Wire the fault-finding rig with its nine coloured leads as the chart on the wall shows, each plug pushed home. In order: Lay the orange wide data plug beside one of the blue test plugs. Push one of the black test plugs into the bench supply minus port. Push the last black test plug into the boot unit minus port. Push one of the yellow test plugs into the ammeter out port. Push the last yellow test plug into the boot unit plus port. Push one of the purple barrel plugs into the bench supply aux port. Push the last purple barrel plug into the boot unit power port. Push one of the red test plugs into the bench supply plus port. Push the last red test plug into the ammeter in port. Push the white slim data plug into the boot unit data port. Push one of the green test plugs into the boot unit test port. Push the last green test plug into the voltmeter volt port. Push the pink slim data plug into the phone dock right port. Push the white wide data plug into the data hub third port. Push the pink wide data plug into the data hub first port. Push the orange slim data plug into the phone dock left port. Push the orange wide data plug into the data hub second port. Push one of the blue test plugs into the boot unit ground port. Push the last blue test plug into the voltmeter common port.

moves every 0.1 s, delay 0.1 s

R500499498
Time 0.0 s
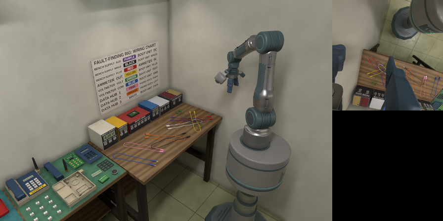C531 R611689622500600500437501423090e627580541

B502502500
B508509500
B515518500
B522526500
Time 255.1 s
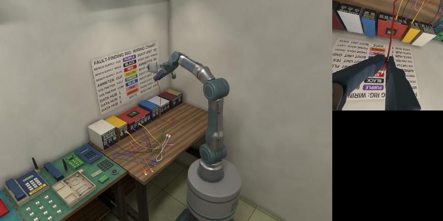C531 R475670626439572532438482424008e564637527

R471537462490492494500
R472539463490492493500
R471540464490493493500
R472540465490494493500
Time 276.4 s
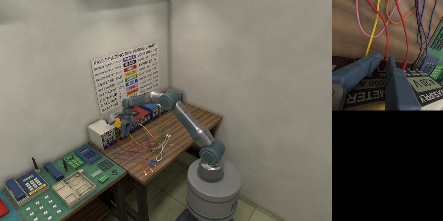C531 R416764595477594474439465429018e505671563

hold
R504484498500500500514
R510469497501501500500
R528460501501506500500
R545463506501512499500
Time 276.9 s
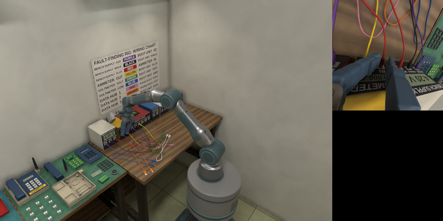C531 R417758595476594475439466429018e508668561

R558473510501519498500
R564485512501525497500
R567494513501529497500
R568498514501531496500
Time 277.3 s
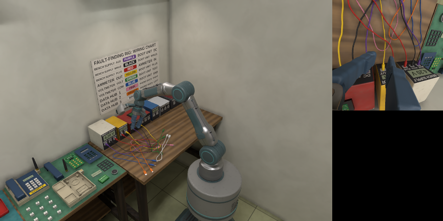C531 R440747598472595483421468447032e526652554

R568500514501531495500
R567501513501531495500
R566508513501530496500
R564517512500528496500
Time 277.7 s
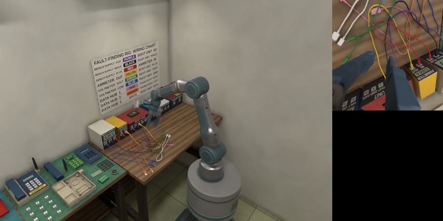C531 R468747604472596497405472487032e544643545

R557530511500522496500
R547539509500515497500
R530539506500507498500
R516531502
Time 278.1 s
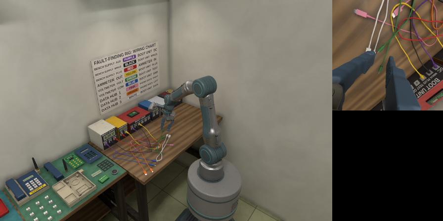C531 R492759609475597505405475519032e552641544

R506517500
R502505500501501499500
hold
hold
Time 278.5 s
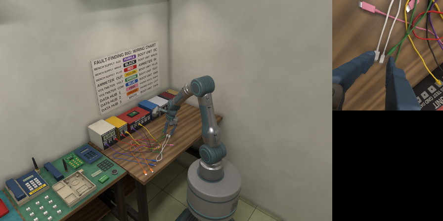C531 R496768610477597505405476521032e550642548

hold
hold
R500499499
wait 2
R504502488499500496484
R507505477498500491500
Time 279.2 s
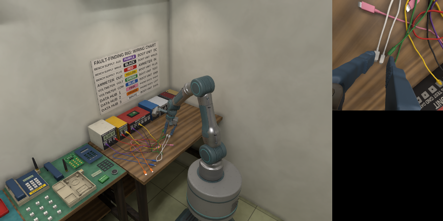C531 R496768610477597506405476521032e550642548

R508505474498500490500
R508505478498500491500
R506508486
R502510494499500498500
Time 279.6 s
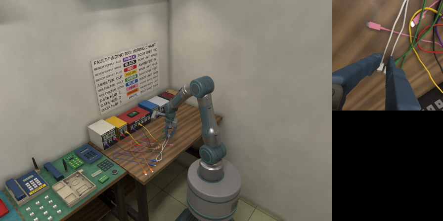C531 R499770601490599503403489522016e549642545

R500509499
R500507500
R501505499
R501502499
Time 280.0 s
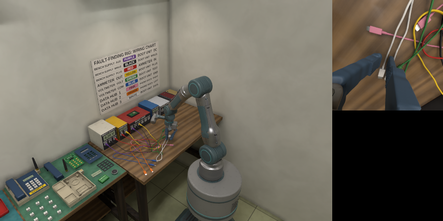C531 R499775599492600502403491522016e546643547

R504500499
R507500498
R511499497
R513499496
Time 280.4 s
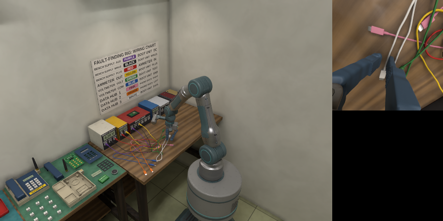C531 R501776599491600502403491522016e547643547

R514499496
R512499496
R506495498
R498491499
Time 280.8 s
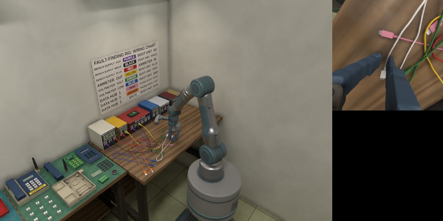C531 R506776598491600502403491522016e550642545

R487490500
R478492500
R474496500
R476500500
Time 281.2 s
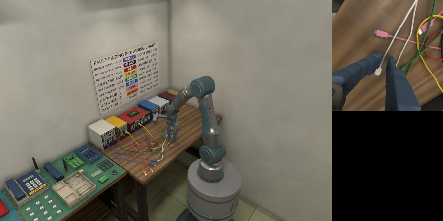C531 R501772598492600502403491522016e549642544

R484504500
R494506500
R499505500
R501504499
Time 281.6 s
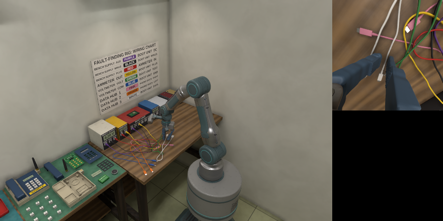C531 R494774598492600502403492522016e544643547

R502503499
R504501499
R507499498
R509498497
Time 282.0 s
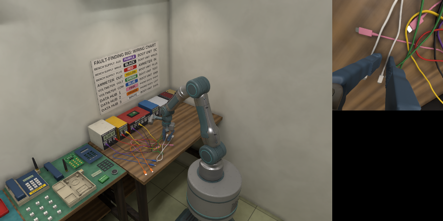C531 R495776598491600502403491522016e544643547

R505495498
R501491501501501501508
R501484511502502504500
R504480521502503507516
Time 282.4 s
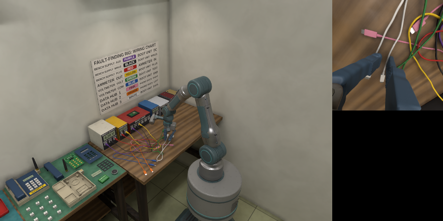C531 R497774598491600502403491523016e546643546

R506484526502503509500
R505491525502503509500
R504496515502502506500
R502498505
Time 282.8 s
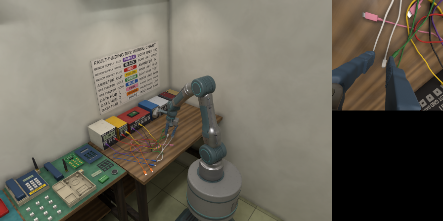C531 R498768608479598506406478526032e551642546

hold
hold
R497502491498500493479
R495505483496500486500
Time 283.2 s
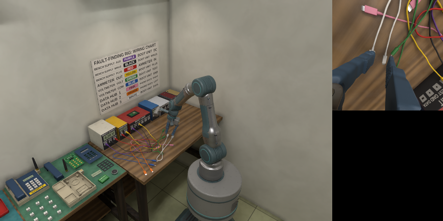C531 R499768609477597507407476527032e551642546

R493506481496500484500
R495506484496500486500
R498508490498500492500
R500510496
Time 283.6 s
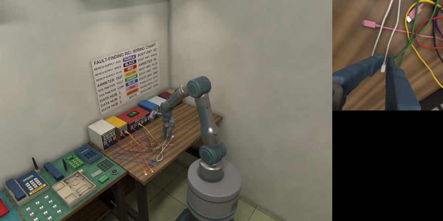C531 R496771602499600500404499528011e543644549

R501509499
R500508500
hold
R498501500
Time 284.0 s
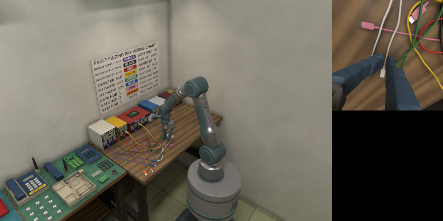C531 R496775602500600500404500528011e541645551

R496499500500500500500
R493499501
R492499502
R493499502
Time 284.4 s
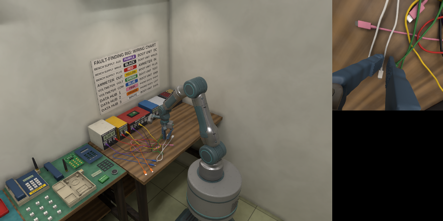C531 R494775602500600500404500528011e540646551

R497495501
R501490501500500501510
R506484506502497507500
R510481511503494513521
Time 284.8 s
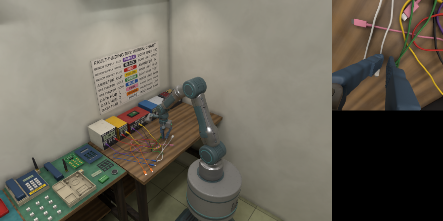C531 R493774603500600500404500528011e540646551

R512484514503493515500
R511491513503494514500
R507496509502496509500
hold
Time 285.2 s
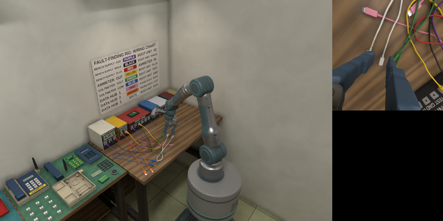C531 R497768609478597504404478518032e550642548

hold
hold
hold
hold
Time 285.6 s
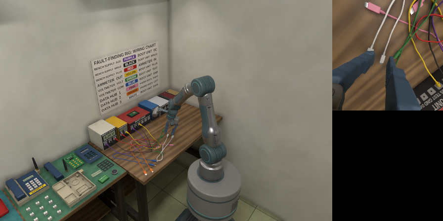C531 R497768610477597504404477517032e551642548

R500498497486497503481
R500498494470493505500
R499500495458490508500
R499501494452488510500
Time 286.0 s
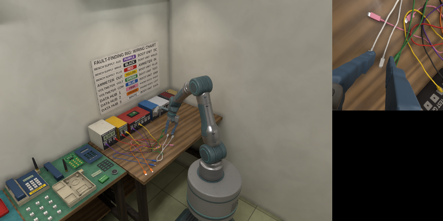C531 R497767608474593476404478517024e549645556

R500504495455489509500
R501507496464492507500
R501508496479495505500
R501508497492498502500
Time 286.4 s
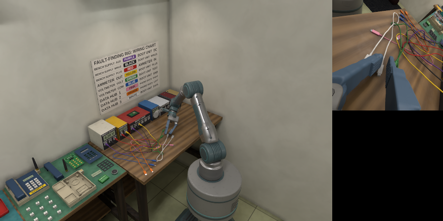C531 R497770607472562426404477517013e542666586

R501506498
R500505498499500500496
R500503499
R500502499
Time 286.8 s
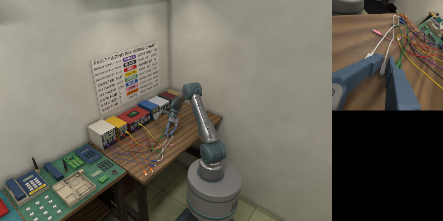C531 R497773607473558424404477517011e541671591

R500502499501500500497
hold
hold
hold
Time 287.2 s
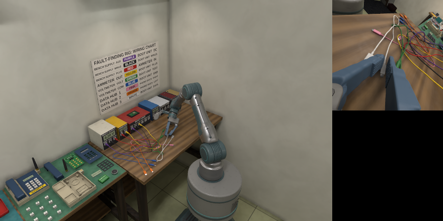C531 R497773607472558424404477517010e541671591

hold
R500497499
R500493499
R501489498500501500500
R503489497500502500500
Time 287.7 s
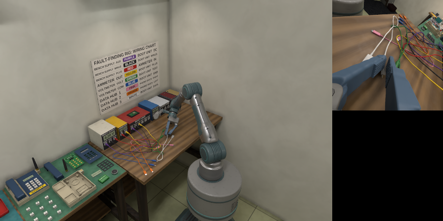C531 R497771607472559424404477517005e541671591

R509491495500505500504
R500499499500500500500
hold
hold
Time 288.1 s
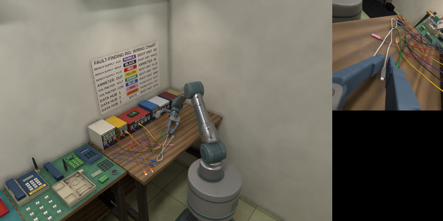C531 R498770606471558424404477518009e542669590

hold
hold
R500499499500500500506
hold
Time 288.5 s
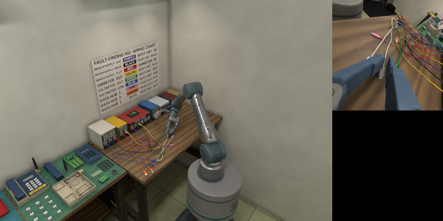C531 R498770606471558424404477518015e542669590

hold
hold
R500489499497499499500
R500482499492497499500
R499489500488496498503
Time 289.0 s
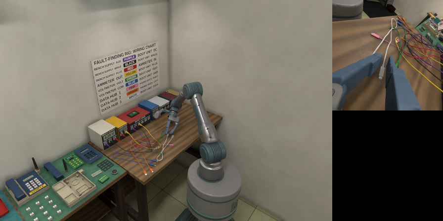C531 R498768607472557423404478518015e542669590

R499502500486495498500
R499510500487496498500
R499512499490497498495
R500510499495498499500
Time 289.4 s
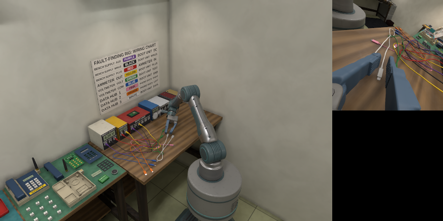C531 R497768607479542411402484515018e537681599

R500509498
R500507498
R500505499
R500502500
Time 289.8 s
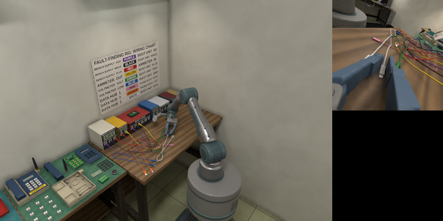C531 R497772607481539410402485514013e536684600

hold
R500502500500500500496
hold
hold
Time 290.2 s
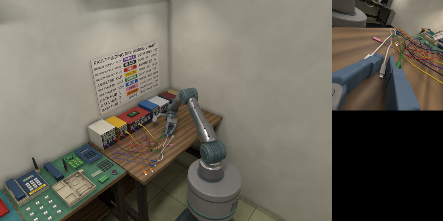C531 R497772607481538410402486515013e536685601

R500502500501500501506
hold
hold
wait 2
R499497500
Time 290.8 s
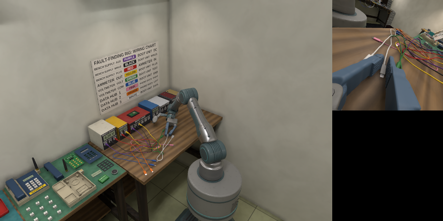C531 R498772607481538410402486515011e536685601

R500492499
R501488498501501500500
R504488497501502500500
R510492495500506500500
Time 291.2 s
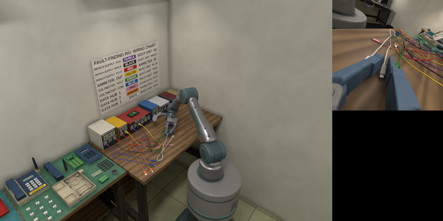C531 R498769607480539410402485515011e538682599

R515496492500510500500
R518498491500511500500
R516499491500509500500
R510502494500505500500
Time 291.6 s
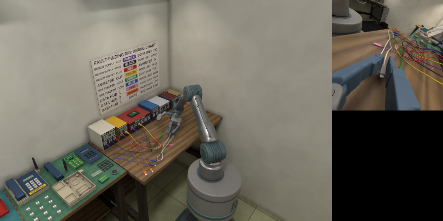C531 R503768605469539413405485527011e544677597

R504504497500502500515
R500503499500500500505
hold
hold
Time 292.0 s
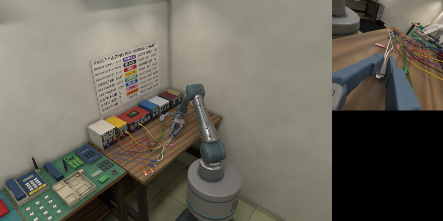C531 R505770604465538415406485532012e546676597

hold
hold
R500499499501500499500
R500500499505501498500
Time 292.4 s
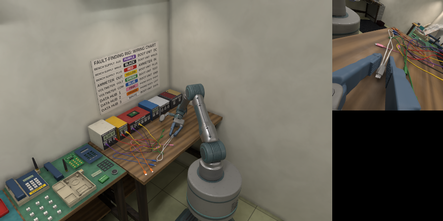C531 R505770603465538415406485532016e546676597

R499500500510502497500
R499500500515502495500
R500501500517502494500
R500502500519503493500
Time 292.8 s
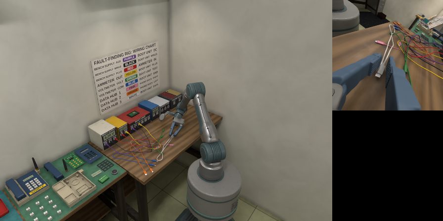C531 R505770604465551421406485532016e547670592

R500503501521503493500
R500502501522503493500
R500502501522503492500
R501503501522504492500
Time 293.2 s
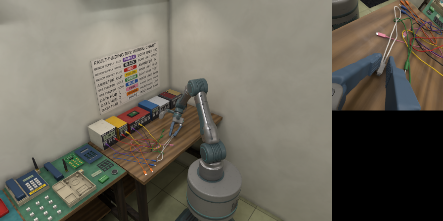C531 R505772604468574441406485531016e548658579

R501503501522503492500
R501502501521503493500
R501502501520503493500
R502503501519503493500
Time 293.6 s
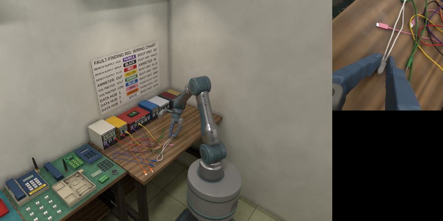C531 R505774605476593472406485532016e549647560

R501503502518503494500
R501503502516502494500
R501502502514502495500
R500503501510501497500
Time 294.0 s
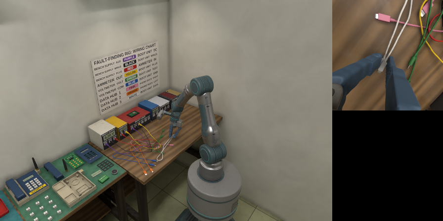C531 R506775606483598494406486532016e550644553

R500503499506501498500
hold
hold
hold
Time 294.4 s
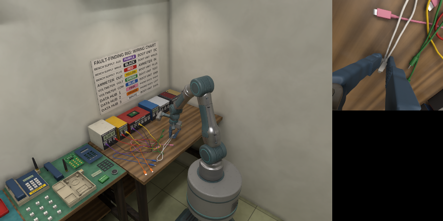C531 R506776607487599505406486532016e549643549

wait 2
R500499501500500500504
R501498502
hold
R502500499500500500497
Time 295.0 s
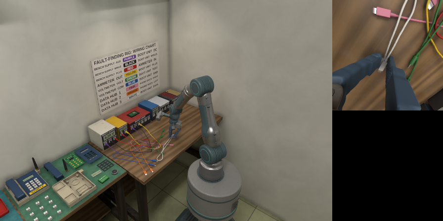C531 R506776607487599505406486532020e549643550

hold
hold
R500500499500500500493
hold
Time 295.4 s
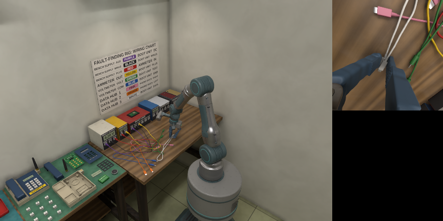C531 R506776607487599505406486532017e549643550

hold
hold
R500500499500500500496
hold
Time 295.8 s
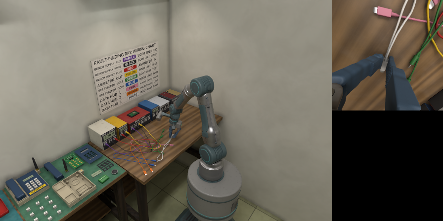C531 R506776607487599505406486532012e549643550

hold
R500499499500500500514
R500499499501500500504
R501498499
R501496499
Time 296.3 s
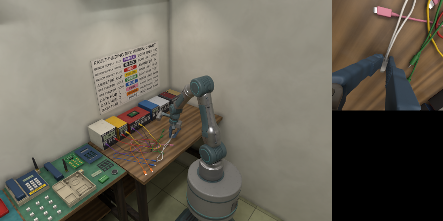C531 R506776607487599505406486532017e549643549

hold
R500498499
hold
R500499499500500500493
